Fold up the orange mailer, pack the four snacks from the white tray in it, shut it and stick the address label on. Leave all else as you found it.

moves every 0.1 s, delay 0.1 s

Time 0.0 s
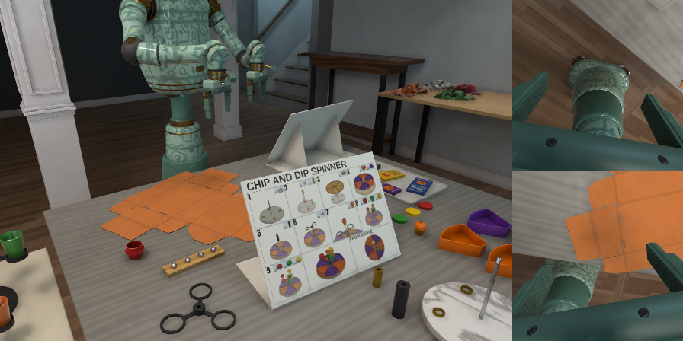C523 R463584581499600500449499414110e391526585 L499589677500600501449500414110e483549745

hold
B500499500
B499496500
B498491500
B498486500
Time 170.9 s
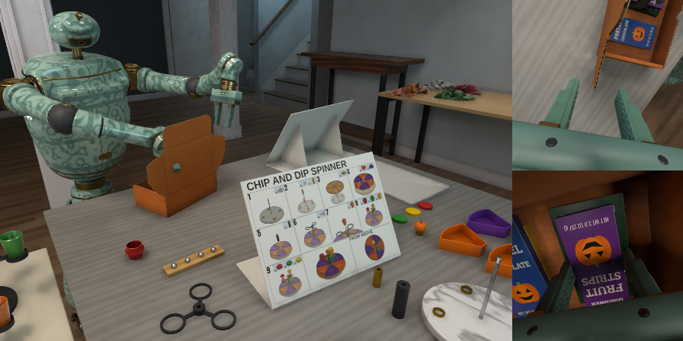C523 R419649538500600500443500418055e356568512 L468593573484597479418499557044e434567638

R499499501
hold
hold
hold
R499472500e500481497
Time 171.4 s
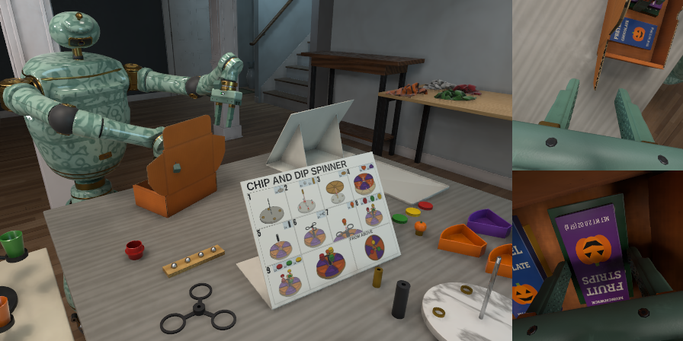C523 R419649538500600500443500418067e356568512 L468593573484597479418499557044e434567638

R499445500e496463492
R496432497501498500500
R491436494503494500493
R481444481506487500500
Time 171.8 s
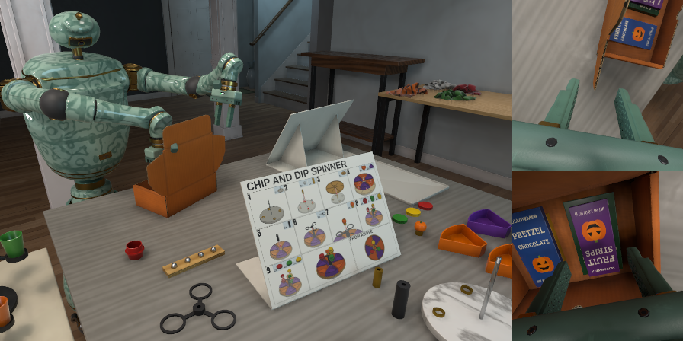C523 R418625536501600502446502416060e353553507 L468593573484597479418499557044e434567638

R470454470510479499493
R462461463512474498500
R459465460513471498494
R459466460513471499500
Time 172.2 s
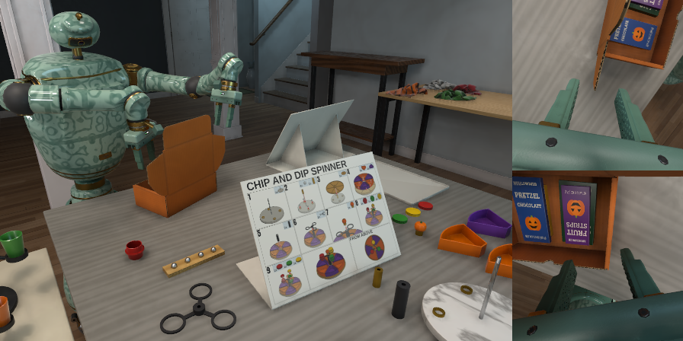C523 R404608522501598517478517404047e334549492 L467593573484597479418499557044e434567638

R461468460512471498496
R470472463511471494500
R480478466510472489500
R494487471508474484500
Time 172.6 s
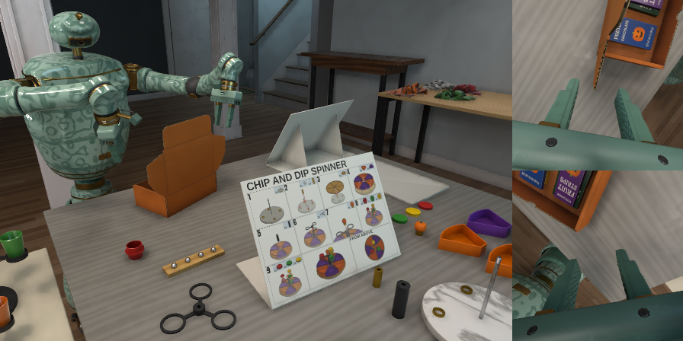C523 R392597507499594533520532408043e319551485 L467593573484597479418499557044e434567638

R507494476507477480500
R517500481506479477500
R523504485505482475500
R527506487505483473500
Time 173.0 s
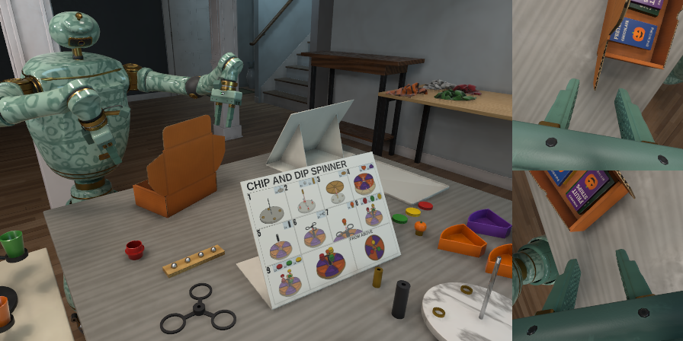C523 R398596498517588544557528423043e317559483 L468593573484597479418499557044e434567638

R529506488505484472500
R530506489505484471500
R528505491505486473500
R518504494503491483500
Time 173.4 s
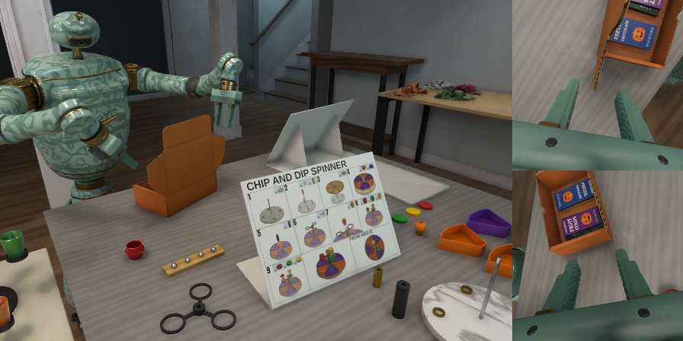C523 R410599493537573557580505441043e321570486 L468593573484597479418499557044e434567638

hold
hold
hold
R506511511500501500495 L497513498500500500495
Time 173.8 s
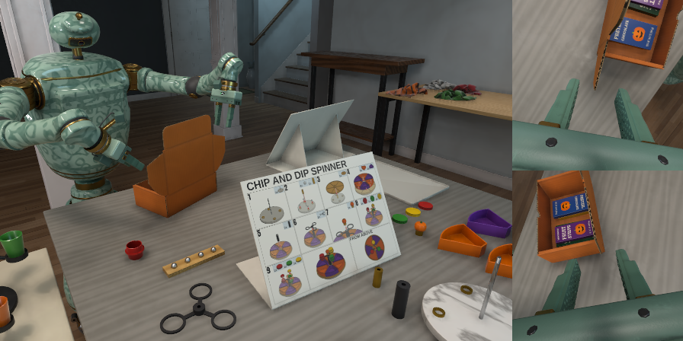C523 R411599492539571559582501443043e323571486 L467593573484597479418499557044e434567638

R512523521500501500489e507509504 L495527496500500500489
R515529526500500500500e509513507 L494533495
R514526523500500500496 L494530495500500500496
R509517516 L495520497
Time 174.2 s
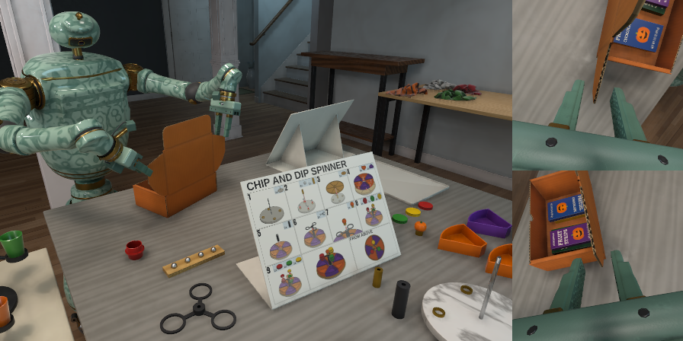C523 R417610501539571559582502443028e326576489 L466606571484597480418499557029e433575638

R504507508 L497510499
R500501503
hold
hold
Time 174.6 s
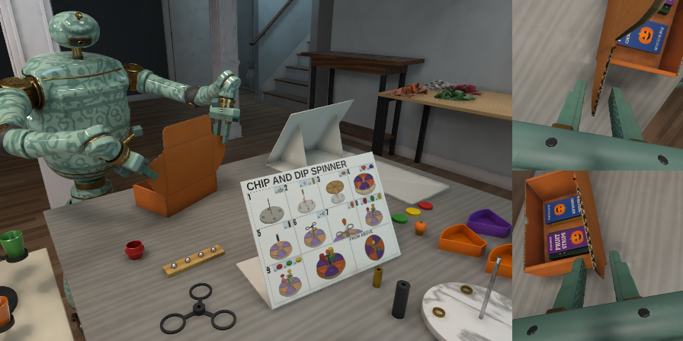C523 R419612503539571559582502443028e326577490 L465608571484597480418499557029e432577638

R499499500500500500472 L499499500500500500472
hold
hold
hold
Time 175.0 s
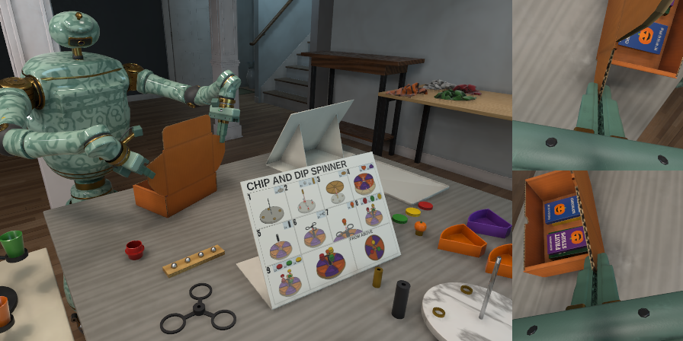C523 R419612503539571559582502443002e326577490 L465608571484597480418499557002e432577637

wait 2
R495500504499510499500 L494499504499490499500
R491500508499520498500 L489500506498480498500
R487501511499524497500 L486500506498476498500e500517524
R488501512499524497500 L487500505497476499500
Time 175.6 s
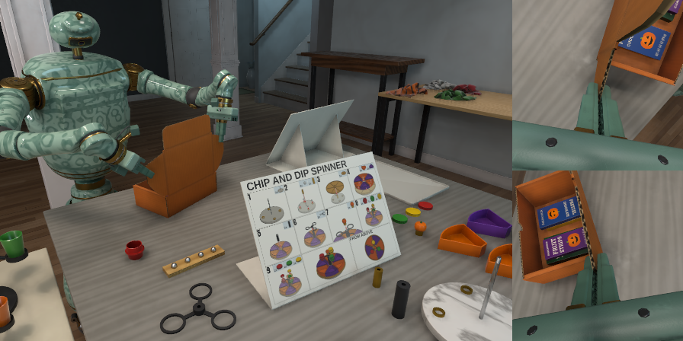C523 R417612505551571548570499428002e314579485 L463608572491597476409502541002e433581645

R490501512499524497500 L487501504497475499500
R490502513500523497500 L486501504497475498500
R491503514500523496500 L486502504496475498500
R492503515500523496500 L486502503496476499500
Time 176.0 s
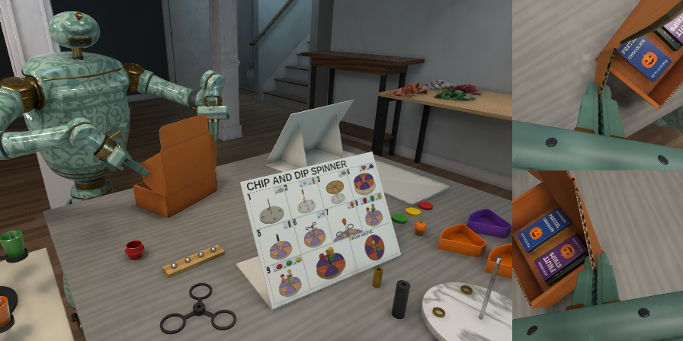C523 R413613509569568525539494408002e302579483 L457609574505595470400507506002e433585654

R493504515500523496500 L487503502496476499500
R494504515501522496500 L487503501496476499500e498507506
R496505515501522496500 L487503500495476499500
R497505514501523496500 L487503499495476500500
